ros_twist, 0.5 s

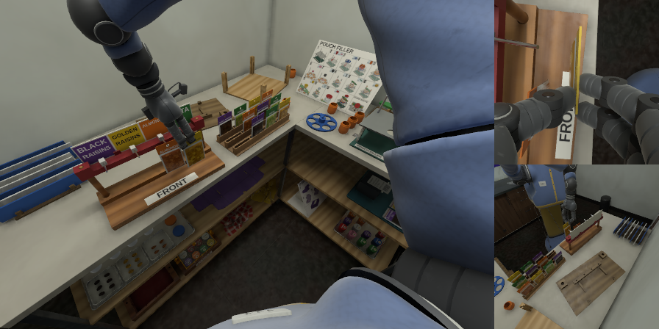R 668 7 212, 7 -19 -98, -92 -40 1, 0, tips 0 -11 176, 15 9 178, -15 9 178. Base. Camera 132 -28 634, 64 -21 -73, -32 -95 0

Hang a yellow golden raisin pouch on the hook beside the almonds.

twist: {linear: {x: -0.090, y: 0.203, z: -0.023}, angular: {x: -0.01, y: 0.01, z: -0.04}}
gripper: {position: 0.000}
thumb: {thumb_x: 0.000, thumb_y: 0.000, thumb_z: 0.000}
index: {index_x: 0.000, index_y: 0.000, index_z: 0.000}
middle: {middle_x: 0.000, middle_y: 0.000, middle_z: 0.000}
cmd_vel: {linear: {x: 0.000, y: 0.000}, angular: {z: 0.000}}
